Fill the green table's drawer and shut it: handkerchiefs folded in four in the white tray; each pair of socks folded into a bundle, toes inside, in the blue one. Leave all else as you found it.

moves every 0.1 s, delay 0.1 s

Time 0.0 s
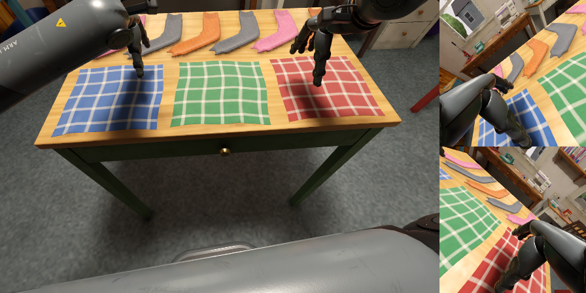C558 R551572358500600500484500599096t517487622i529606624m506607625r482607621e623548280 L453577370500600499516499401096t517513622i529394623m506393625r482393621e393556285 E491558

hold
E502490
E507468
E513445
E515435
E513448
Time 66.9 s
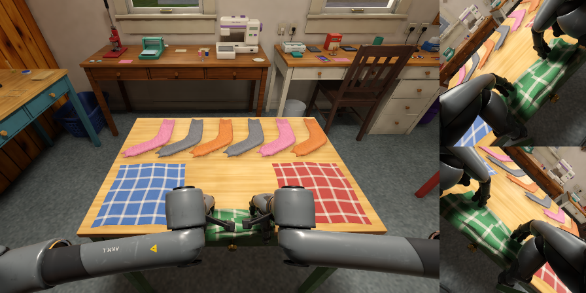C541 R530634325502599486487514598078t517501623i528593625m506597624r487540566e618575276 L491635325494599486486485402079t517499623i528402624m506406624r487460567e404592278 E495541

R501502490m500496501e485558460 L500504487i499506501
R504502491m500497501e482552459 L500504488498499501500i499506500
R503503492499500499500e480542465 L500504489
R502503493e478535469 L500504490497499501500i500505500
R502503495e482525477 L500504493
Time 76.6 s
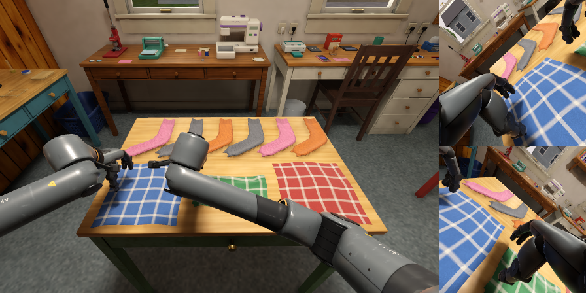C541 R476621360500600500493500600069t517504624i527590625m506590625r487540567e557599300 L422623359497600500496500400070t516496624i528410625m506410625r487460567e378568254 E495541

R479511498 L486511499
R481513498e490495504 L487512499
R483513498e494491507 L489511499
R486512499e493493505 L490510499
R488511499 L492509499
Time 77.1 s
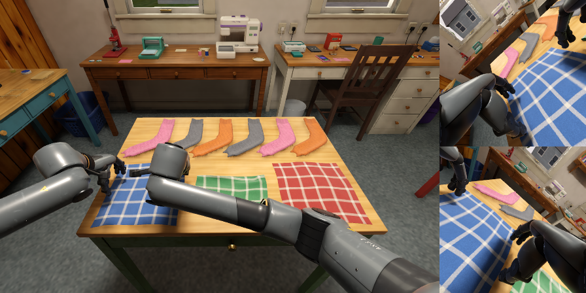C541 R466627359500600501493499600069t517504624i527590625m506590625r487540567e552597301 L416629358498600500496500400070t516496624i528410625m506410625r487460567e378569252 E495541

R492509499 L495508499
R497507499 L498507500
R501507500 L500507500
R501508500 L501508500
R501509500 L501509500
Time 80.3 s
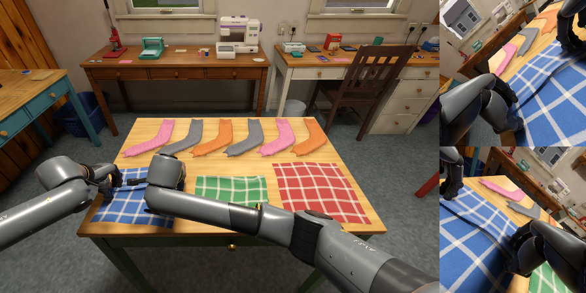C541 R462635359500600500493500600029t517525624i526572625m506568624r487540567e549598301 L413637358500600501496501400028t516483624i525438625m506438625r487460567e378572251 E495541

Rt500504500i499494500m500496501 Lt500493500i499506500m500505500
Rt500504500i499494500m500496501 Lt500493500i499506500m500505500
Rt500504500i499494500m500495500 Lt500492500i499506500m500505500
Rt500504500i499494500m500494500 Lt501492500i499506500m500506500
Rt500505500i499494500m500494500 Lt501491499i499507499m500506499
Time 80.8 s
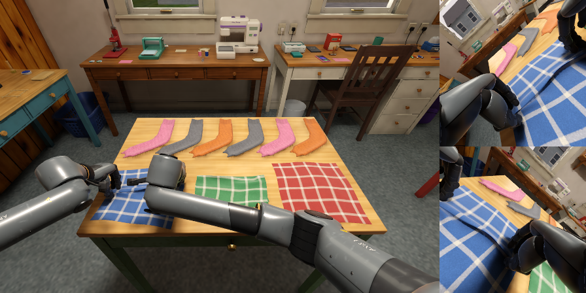C541 R462635359500600500493500600016t517530624i525564625m506561625r487540567e549598301 L413637358500600501496501400014t516476624i524446625m506445625r487460567e378572251 E495541

Rt500505500i499493500m500495500 Lt501491500i499506499m500506500
Rt500505500i499493500m500494500 Lt500492500m500505500
Rt500505500i499493500m500494500 Lt500492500m500504500
Rt500505500i499493500m500494500 Lt500491499
Rt500505500i499493499m500494500 Lt500489499
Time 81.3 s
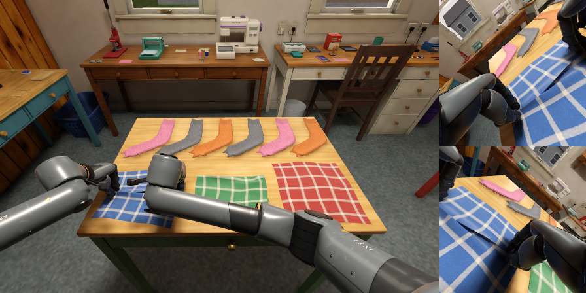C541 R462635359499600500493500600000t517537624i524555626m506552625r487540567e549598301 L413637358500600501496501400001t516470625i523453624m506451625r487460567e378572251 E495541

Rt500506499i499492498m500495499 Lt501492499
Rt500506499m500496499 Lt501487497i500503499m500505498r500500499
Rt500509497i499493498m500496498r500500499 Lt502482494i500506498m500508496r500500497
Rt501515495i499491497m500493496r500500497 Lt502477493i499508497m500509495
Rt502520493i499488496m500490495 Lt502478493m500509495r500500497
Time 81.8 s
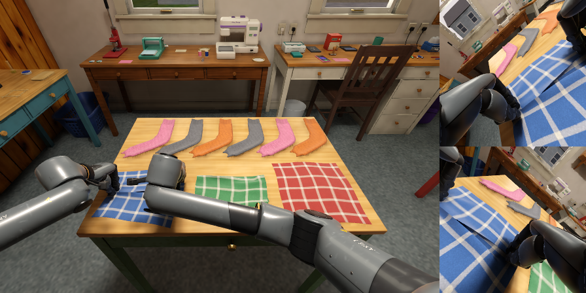C541 R462635359500600499493501600000t517538624i524551625m506550625r487540566e548598301 L413637358500600502496502400000t516467625i524453624m506452625r487460565e378572251 E495541

Rr500500497 Lr500500497
Rm500492496r500500497 Lr500500497
Rr500500497 Lr500500497
Rr500500497 Lr500500497
Rr500500497
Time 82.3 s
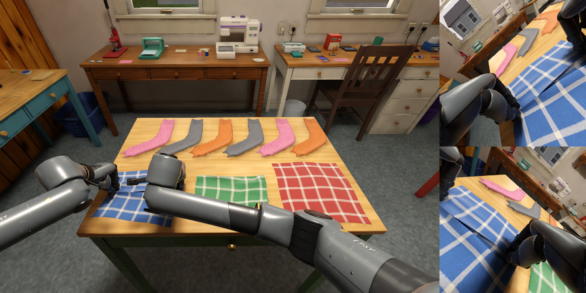C541 R462635359500600499493501600000t517539624i524552625m506549625r487540561e548598301 L413637358500600502496502400000t516466625i523453624m506452625r487460560e378572251 E495541

Lr500499497
Rt501516494i499491497m500495497 Lt502481494i500505498m500506496
R500502500t500499499i501508501m500511501r500500502 L499503500t501498499i501489503m500489501r500500502
R500501500t499474501i503530502m500531502r500500505 L499502500t500521500i503466504m500470502r500501506
Rt500462500i504538500m500541500r500500507 Lt500533499i504458501m500460500r500500507
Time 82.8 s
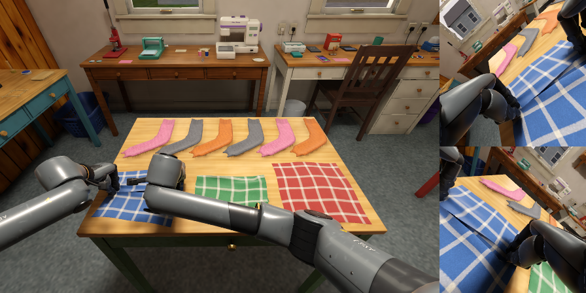C541 R462635359500600499493501600006t517535624i524556626m506559625r487540561e548598300 L413637358500600501496501400008t517467624i524444627m506442626r487460561e378572251 E495541

Rt500465499i504539497m500536498 Lt500537498i503467499m500466498r500500506
Rt500481498i503529493m500523497 Li502479496m500474496
Ri502519493m500507499 Lt500508499i501488496m500491498
Rt500498500i501506498 Li500495498m500499500
Ri500496502 Li500499500m500502501
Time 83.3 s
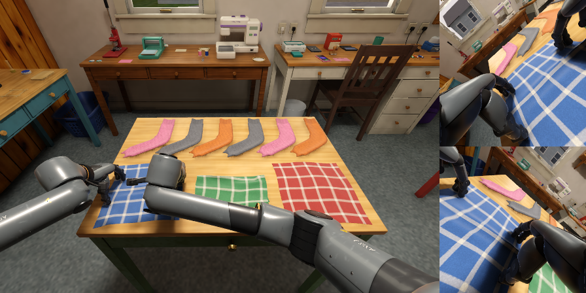C541 R463635359500600499493501600079t517501624i528599621m506594624r487540566e549598300 L413637358500600501496501400080t517502623i528407624m506404624r487460566e378572250 E495541

Ri499493503m500499501 Lt500493501i500504501m500503501
Ri499494502 Lt500488501i500506501m500504500r500500497
Lt500485501i499507501m500506500
Rm500499501 Lt501489500r500500497
Rm500498501 L500501501t500507499i500496500m500498500r500500502
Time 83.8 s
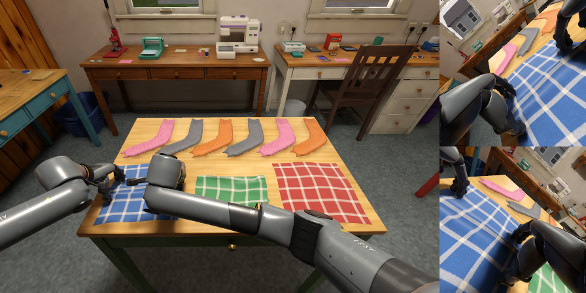C541 R462635359500600500493500600076t517501624i528593624m506594624r487540566e549598300 L413637358500600501496501400063t516491624i527413625m506411624r487459564e378572251 E495541

Lt500511499m500496500r500500503
Lt500513499
Rm500498500 Lt500508499
Lt500505499
Rm500498500 Lt500501499
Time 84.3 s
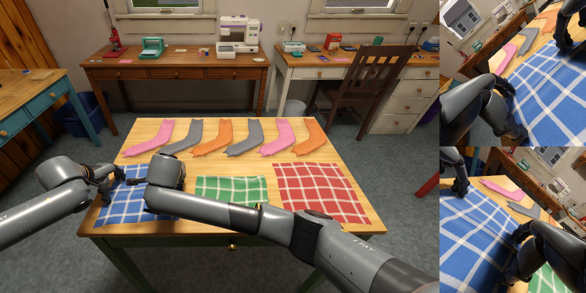C541 R463635359500600500493500600075t517501624i528593624m506593625r487540566e549598300 L413637358500600501496501400078t517502623i528408625m506408624r487460566e378572251 E495541

Lt500497500
Lt500496501
hold
hold
hold
Lt500499500
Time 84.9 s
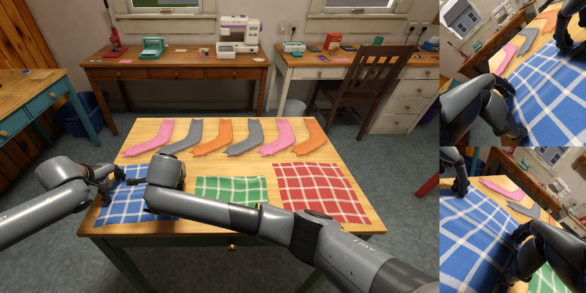C541 R463635359500600500493500600075t517501624i528593624m506593625r487540566e549598300 L413637358500600501496501400075t517499624i528408625m506408624r487459566e378572251 E495541

Lt500499500
hold
Lt500499500
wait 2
R500496500
R500491500
R500491500
Rm500501500
hold
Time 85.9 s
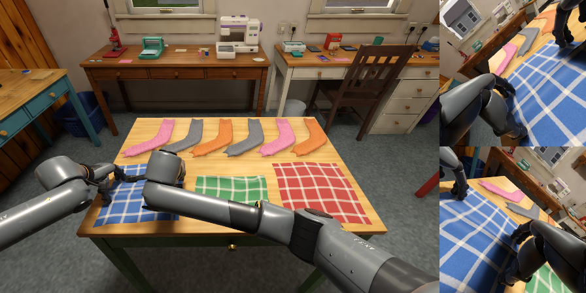C541 R463632359500600499493501600075t517501624i528593624m506592625r487540566e549598301 L413637358500600501496501400075t517499624i528408625m506408624r487459566e378572250 E495541

hold
R500500501t500504500i499493501m500495500
R500500502m500495500
R500500503t500504500m500495500
R500500504t500504500i500497500m500495500
R500500503t500504500
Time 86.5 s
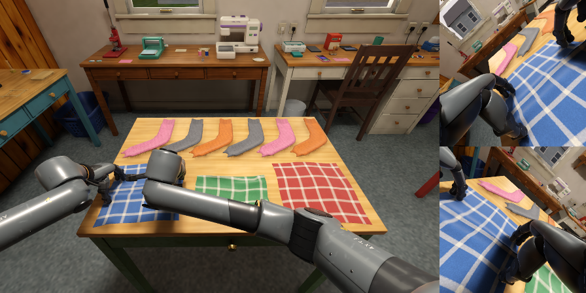C541 R463632360500600499493501600064t517505624i527586625m506586625r487540566e548597301 L413637358500600501496501400075t517499624i528408625m506408624r487459566e378572250 E495541

R500500502t500504500m500498500
R500502501m500498500
R500504501t500510500i500495500m500495499r500500498
R500505500t500502500i500500499m500499500r500500501
R500505500t500499500i500500499m500502500r500500501
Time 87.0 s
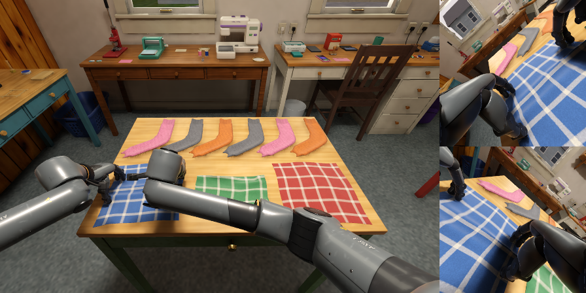C541 R463633361500600499493501600053t517512624i527582625m506581624r487540565e548597301 L413637358500600501496501400075t517499624i528408625m506408624r487459566e378572250 E495541

R500505500i500502500
R500504500
hold
R501502499
hold
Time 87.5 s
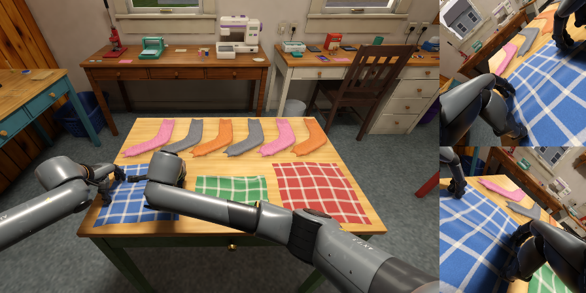C541 R463635361500600499493501600058t517509624i527584625m506584624r487540567e548598301 L413637358500600501496501400075t517499624i528408625m506408624r487459566e378572251 E495541

hold
Rt500503500i500498500m500497500 L500501500t500497500i500501500m500503500
Rt500508500i499492500m500492500 Lt500492500i499507500m500509500
Rt500512500i499488500m500488500 Lt500488500i499510500m500512500
Rt500506500i499492500m500492500 Lt500488500i499510500m500511500
Rt500504500i500498500m500499500r500500499 Lt500490500i499509500m500505500
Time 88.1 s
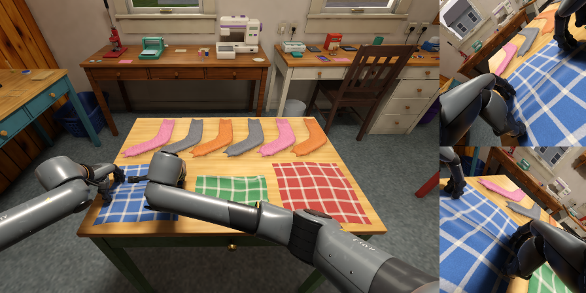C541 R463635361500600499493500600039t517519624i526575625m506574624r487540567e548598301 L413637358500600501496501400056t516490624i527417625m506419624r487459566e378572251 E495541

Rt500499500i500497500m500499501r500500499 Lt500496500i500504500m500503500
Rt500503500i500496500m500497501r500500499 Lt501497500i500503500m500502500
Rt500505499i500496499m500496499 Lt501499500i500502500
Rt500502500i500498500m500498500r500500501 Lt501492499i500506499m500504499r500500498
Rt500504499i500497499m500498499 Lt501485498i499509498m500507498r500500497
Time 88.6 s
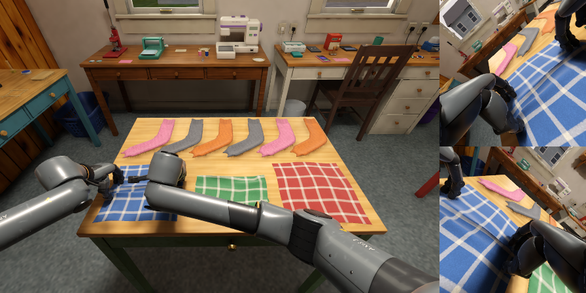C541 R463635361500600499493501600033t517522623i526572624m506571624r487540566e548598301 L413637358500600501496501400046t517486623i526424625m506423624r487459566e378572251 E495541

Rt500508498i500495499m500496499r500500498 Lt501484498i499508499m500508499
Rt500502500i500499500m500499500r500500499 Lt500492500m500505500r500500497
Rt500498501i500502501m500501501r500500501 Lt500499500r500500497
R500500500r500500502 Li500502501m500502501
Ri500503501r500500501 L500501500t500502500i500502500r500500497
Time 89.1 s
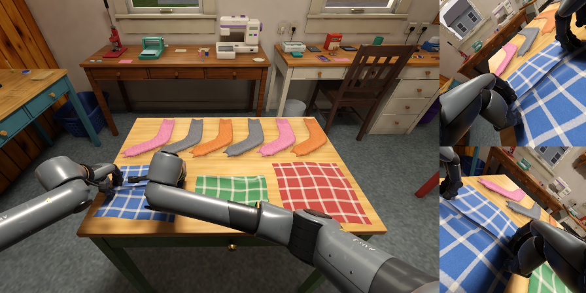C541 R463635361500600499493501600030t517523624i526570625m506570624r487540567e548598301 L413637358500600501496501400026t517474622i525432624m506431624r487459561e378572251 E495541

Lt500502501r500499498
Rm500502501 Lm500501500r500499500
Ri500502501 Lt500502501r500500502
Rt500504500i500499500m500498500 Lt500501500i500501500m500501500r500500503
R500502501t500506500i499494500m500495500 Lt500496500i500503500m500503500
Rt500506500i499493500m500494500 L500502500t501490498i500506499m500506498r500500499
Rt500505500m500495500 Lt501487497i499507499m500507498r500500497
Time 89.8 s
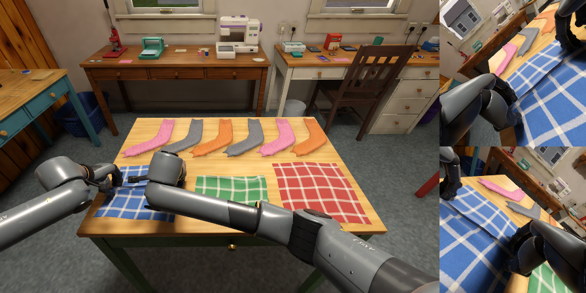C541 R463635361500600499493501600024t517527624i525568625m506568625r487540567e548598301 L413637358500600501496501400022t517473623i525435624m506434624r487459562e378572251 E495541

Rt500505500i499493500m500495500 L500502501t501488497i499507499m500506498
Rt500505500i499493500m500495500 Lm500505499r500499497
Rt500505500i499493500m500495500 Lt500496499i500504499
Rt500505500i499493500m500494500 Lt500496500m500503500r500499498
Rt500505500i499493500m500494500 Lt500496499i500504499m500503500r500499498
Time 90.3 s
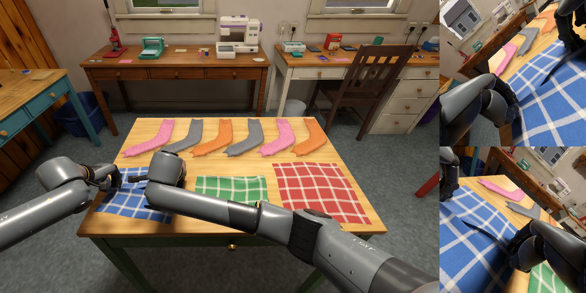C541 R463635361500600499493501600008t517534624i524558625m506560625r487540567e548598301 L413638358500600501496501400002t518460620i524443623m506442622r487458558e378573251 E495541

Rt500506499i499492499m500494499 Lt500496499
Rt500506499i499492498m500494499 Lt500495498i500505499m500504499
Rt500506500m500495500 Lt500495499
Rt500501499i500497499m500495500 Lm500504499
Rt500501499m500495500 Lt500494498i500505499
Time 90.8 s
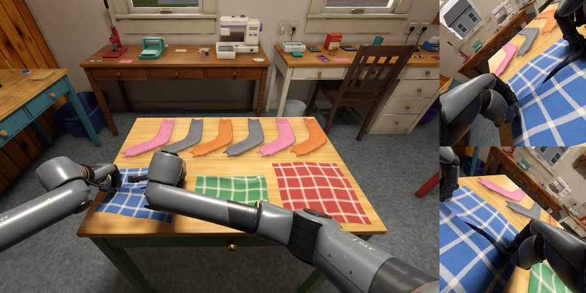C541 R463635361500600499493501600000t517538625i524552625m506552625r487540567e548598301 L413638358500600502496502400000t518460621i524444623m506444623r486457556e378573251 E495541

Rt501509497i500494498m500497498 Li500506499m500504499
Rt501516495i499492497m500496497r500500497 Lt500493498
Rt502522493i499490496m500494496 Lm500505499
Rr500500497 Li500506498m500505498
Rr500500497 Lt501491497
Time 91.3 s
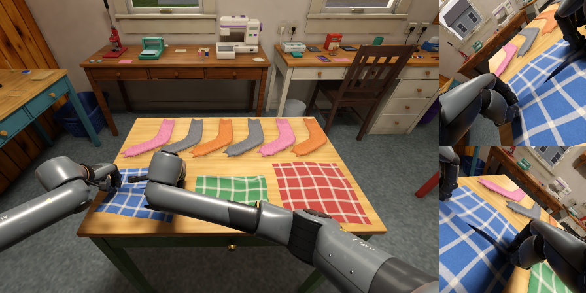C541 R463635361500600499493501600000t517538624i524552625m506551624r487540564e548598301 L413638358500600502496502400000t518460621i524445624m506445623r486457556e378573251 E495541

Rr500500497 Li499507498m500505498
Rr500500497
Rr500500497
Lm500505498
Rr500501497 Lt501490497
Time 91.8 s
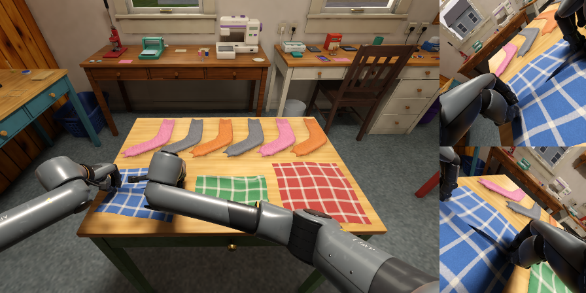C541 R463635361500600499493501600000t517539624i524552625m506551625r487540560e548598301 L413637358500600502496502400000t518461622i524445624m506445624r486457556e378573251 E495541

hold
Lm500505498
Rr500501499 Li499508497m500506497
hold
Rr500501499
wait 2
R500499500 L499499500
R500495500 L500496500
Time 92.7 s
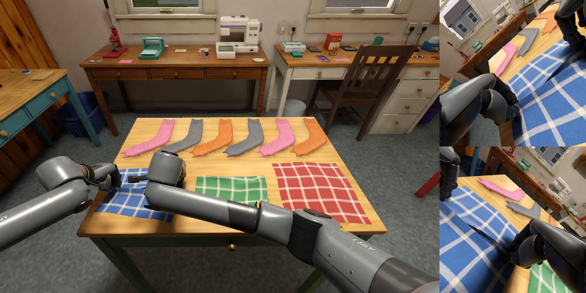C541 R463635361500600499493501600000t517539624i524552625m506551625r486542556e548598301 L413637358500600502496502400000t518460622i524445624m506446624r486457556e378572251 E495541

R500491501 L500492500
R500489501e501494505 L500489500m500505498
R500488500 L500487499t501490496
R500488500 L501488499
R500488500 L500488500
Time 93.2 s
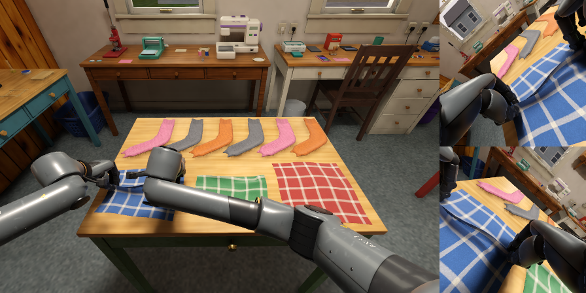C541 R463630361500600499493501600000t516540624i524552625m506551625r486542556e548596302 L413632358500600501496501400000t518460622i524445624m506446623r486457556e377569250 E495541

R500489500 L500488500
R500491500 L500490500
R500492500 L501492500
hold
hold
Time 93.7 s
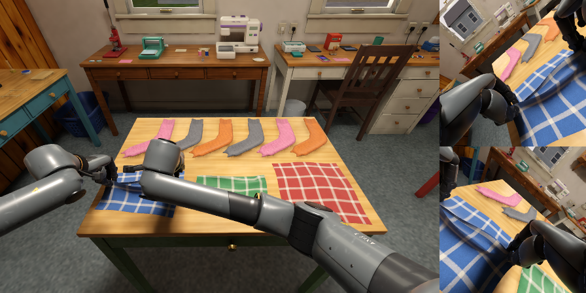C541 R463625361500600499493501600000t516540624i524552625m506551625r486542556e548595303 L413628358500600501496501400000t518460622i524445624m506447623r486457556e377567250 E495541

hold
hold
L500502499
L500504498e499497499
L500505496
L500506496
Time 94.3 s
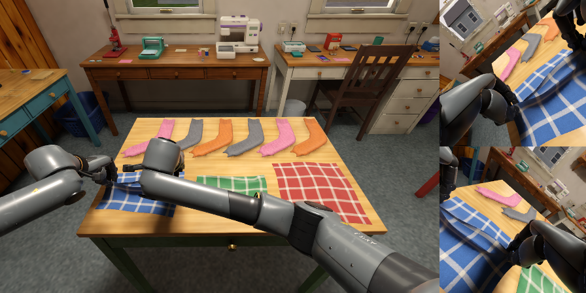C541 R463625361500600499493501600000t516540624i524552625m506551625r486542556e548595303 L413628357500600501496501400000t518460622i524445624m506447623r486457556e377567250 E495541

L500507496
L500507496
L500506496
L501505497
hold
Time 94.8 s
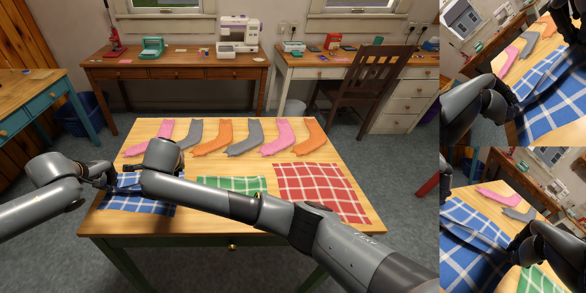C541 R463625361500600499493501600000t516540624i524552625m506551625r486542556e548595303 L413632355500600501496501400000t518461622i524445624m506447623r486457556e376567248 E495541

L500501499
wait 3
Li499507498
Lt500497499i500501499m500498499r500501502
Lt499510501i501489500m500487501r500502506
Lt499520501i502484500m500480501r500502506
Lt499521502i502481501m500482502r500501506
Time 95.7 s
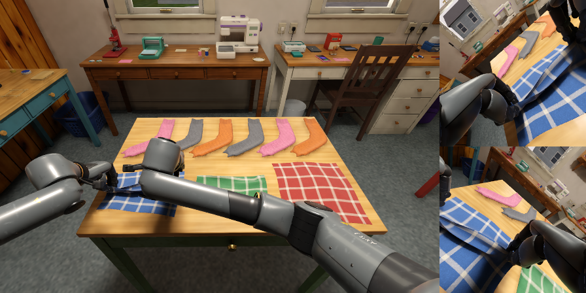C541 R463625361500600499493501600000t516540624i524552625m506551625r486542556e548595303 L413632355500600501496501400008t517464622i525440624m506439624r487459560e376567248 E495541

Lr500501505
Lm500496500
Lt500501500
Lr500500501
hold
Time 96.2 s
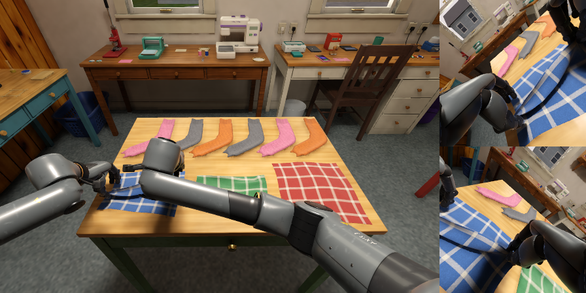C541 R463625361500600499493501600000t516540624i524552625m506551625r486542556e548595303 L413632355500600501496501400040t517482624i526425625m506425625r487460566e376567248 E495541

hold
hold
hold
hold
L501499500
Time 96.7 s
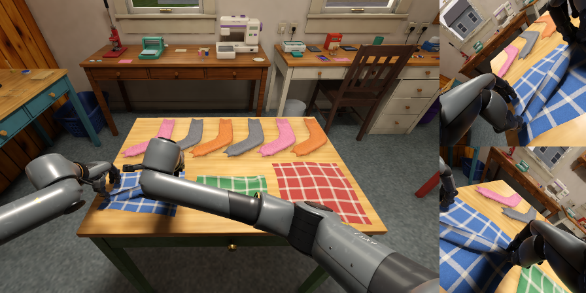C541 R463625361500600499493501600000t516540624i524552625m506551625r486542556e548595303 L413632355500600501496501400040t517481624i526425625m506425625r487460567e376567248 E495541

L501498501
L500496503
L500494505
L500493506
L500493506
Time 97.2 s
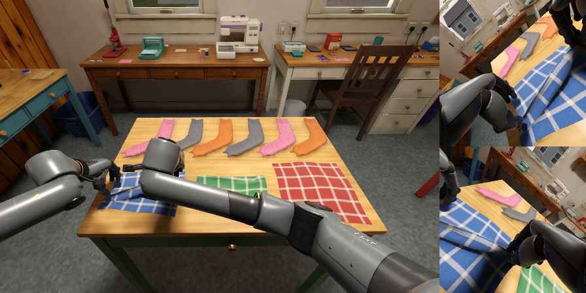C541 R463625361500600499493501600000t516540624i524552625m506551625r486542556e548595303 L413630357500600501496501400040t517481624i526425625m506425625r487460567e377567249 E495541

L500493506
L500493505
L500495504
L500497502
hold
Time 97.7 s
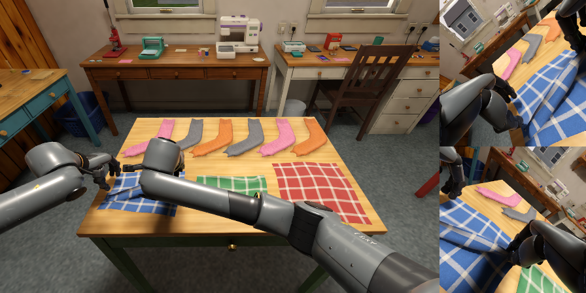C541 R463625361500600499493501600000t516540624i524552625m506551625r486542556e548595303 L413627359500600501496501400040t517481624i526425625m506425625r487460567e377567251 E495541

hold
L500501498500499500500t500495500i499506500m500505500
L501503495500498500500
L502505494500497500500t500495500i499506500m500505500
L501505493500496500500t500499500i500501500m500501500
L501505492500495500500t500496499i500503499m500502499
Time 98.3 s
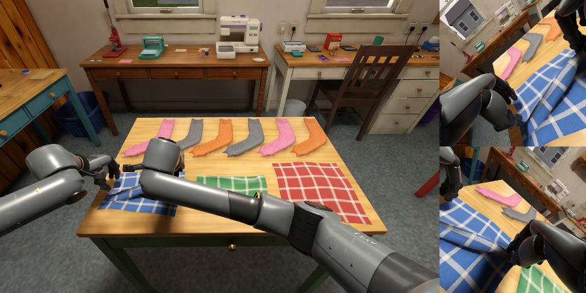C541 R463625361500600499493501600000t516540624i524552625m506551625r486542556e548595303 L414628358500600501499501400030t517477624i526431625m506430624r487460567e377567250 E495541

L501505492500496500500t500499500i500501500m500502500
L502505494500497500500t500497500i500503500
L501504495500497500500t501493498i500505499m500504499r500500498
L501506497t500499500i500500499m500501500r500500501
L500506499i500498500r500500501
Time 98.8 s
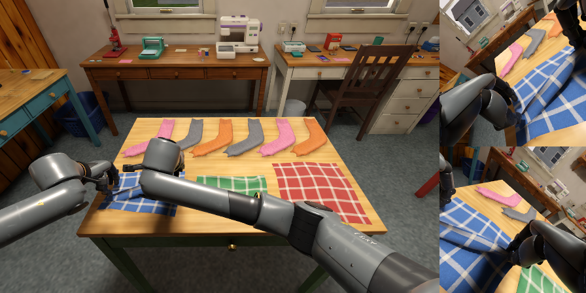C541 R463625361500600499493501600000t516540624i524552625m506551625r486542556e548595303 L414631354500600501506501400020t517471622i525435624m506434624r487460566e377569248 E495541

L501507500r500500501
L501508500
L500509500
L499508500t500501500
L500508500
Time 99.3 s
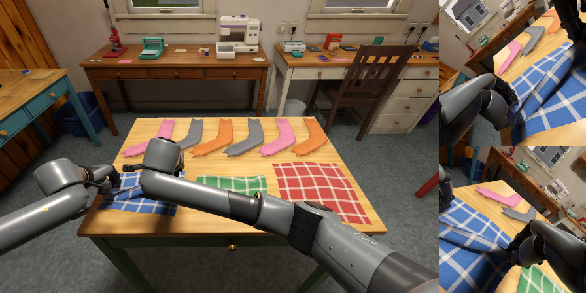C541 R463625361500600499493501600000t516540624i524552625m506551625r486542556e548595303 L414635354500600501506501400024t517473623i525432624m506433624r487460567e377571248 E495541

L500506500
L500504500
hold
hold
Lt500498500i500502500m500502500
Lt500496500i500504500m500504500
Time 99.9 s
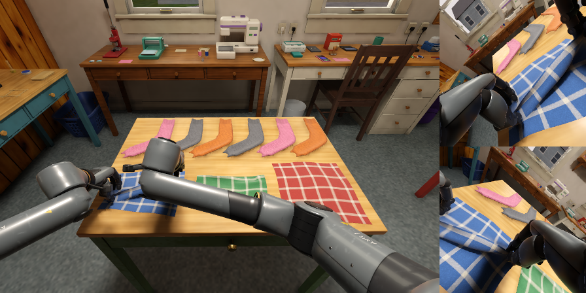C541 R463625361500600499493501600000t516540624i524552625m506551625r486542556e548595303 L414637354500600501506501400025t517474623i525433624m506433624r487460567e378572248 E495541

Li500504500m500504500
Lt500496500i500504500m500504500
Lt500497500i500505500m500504500
Lt500497500m500505500
Lt500496500i500505500m500505500
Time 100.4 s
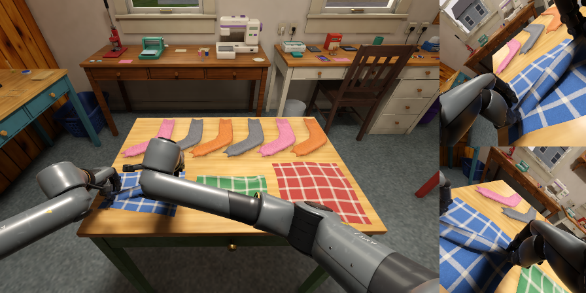C541 R463625361500600499493501600000t516540624i524552625m506551625r486542556e548595303 L414637354500600501506501400014t516470623i525439625m506440624r487460567e378572248 E495541

Li500505500m500505500
Lt500496500i500505500m500505500
Lt501496500i500505500m500505500
Lt501496500i499505500m500505500
Lt501495500i499506500m500505500
